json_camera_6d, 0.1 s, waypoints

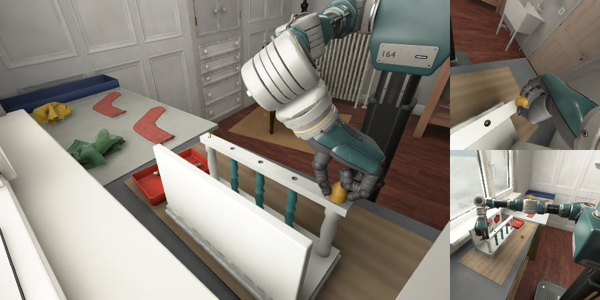R 186 64 387, 7 83 55, 98 3 -18, 21, tips 16 30 124, 24 66 125, 6 65 124, -10 40 64, -21 39 58. Base. Camera 484, -5 -83 -55
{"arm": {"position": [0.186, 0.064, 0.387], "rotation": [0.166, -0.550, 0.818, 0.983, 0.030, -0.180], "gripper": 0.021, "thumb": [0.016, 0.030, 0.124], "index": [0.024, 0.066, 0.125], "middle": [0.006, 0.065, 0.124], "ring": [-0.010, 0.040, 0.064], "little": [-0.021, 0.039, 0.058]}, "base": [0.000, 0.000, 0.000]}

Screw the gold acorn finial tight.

{"arm": {"position": [0.186, 0.064, 0.387], "rotation": [0.160, -0.552, 0.818, 0.985, 0.032, -0.171], "gripper": 0.006, "thumb": [0.017, 0.047, 0.119], "index": [0.023, 0.058, 0.123], "middle": [0.006, 0.058, 0.122], "ring": [-0.010, 0.040, 0.061], "little": [-0.020, 0.039, 0.055]}, "base": [0.000, -0.001, 0.000]}
